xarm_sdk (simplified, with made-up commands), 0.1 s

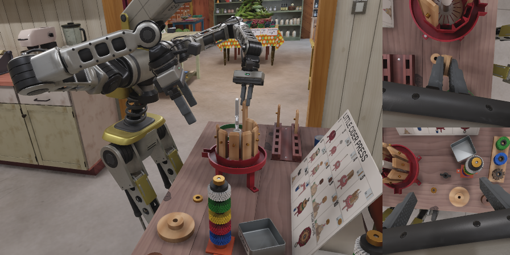R 426 -296 1126, 37 20 -91, 48 -87 0, 110. L 403 139 995, 3 -42 -91, -100 -7 -1, 11. Base. Camera 802 -896 1394, -49 77 -41, 86 51 -6
right.set_servo_cartesian([426.2, -295.9, 1126.0, 179.9, -25.1, 29.0])
right.set_gripper_position(850)
left.set_servo_cartesian([402.7, 139.1, 995.3, -179.7, -24.9, -86.4])
left.set_gripper_position(85)
base.move(0.0, 0.0, 0.0)

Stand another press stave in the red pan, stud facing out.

right.set_servo_cartesian([426.3, -296.1, 1126.1, 179.9, -25.2, 29.0])
left.set_servo_cartesian([385.6, 83.4, 1007.8, -179.7, -25.1, -88.9])
left.set_gripper_position(63)
base.move(-0.1, 0.0, 0.0)
